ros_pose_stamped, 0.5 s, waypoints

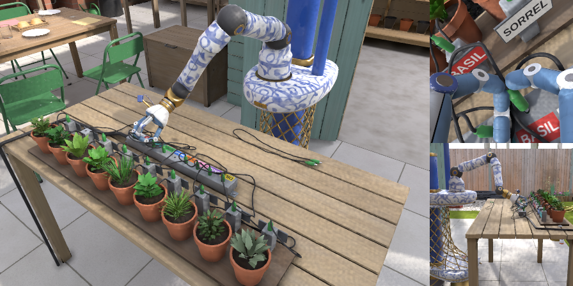R 675 -212 72, 88 -11 -46, -46 -39 -80, 2, tips 0 -4 133, 13 6 132, -7 5 132. Base. Camera 1261 596 736, -64 -50 -58, -60 80 -1
pose: {position: {x: 0.6748, y: -0.2125, z: 0.0718}, orientation: {x: -0.696, y: 0.495, z: -0.458, w: 0.246}}
gripper: {position: 0.0020}
thumb: {thumb_x: 0.0000, thumb_y: -0.0043, thumb_z: 0.1330}
index: {index_x: 0.0127, index_y: 0.0061, index_z: 0.1319}
middle: {middle_x: -0.0072, middle_y: 0.0047, middle_z: 0.1325}
base: {forward: 0.0000, left: 0.0000, turn_left: 0.000}

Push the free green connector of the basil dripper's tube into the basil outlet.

pose: {position: {x: 0.6704, y: -0.2133, z: 0.0678}, orientation: {x: -0.722, y: 0.515, z: -0.407, w: 0.220}}
gripper: {position: 0.0000}
thumb: {thumb_x: 0.0000, thumb_y: -0.0009, thumb_z: 0.1304}
index: {index_x: 0.0080, index_y: 0.0048, index_z: 0.1303}
middle: {middle_x: -0.0032, middle_y: 0.0017, middle_z: 0.1304}
base: {forward: 0.0001, left: 0.0000, turn_left: 0.000}
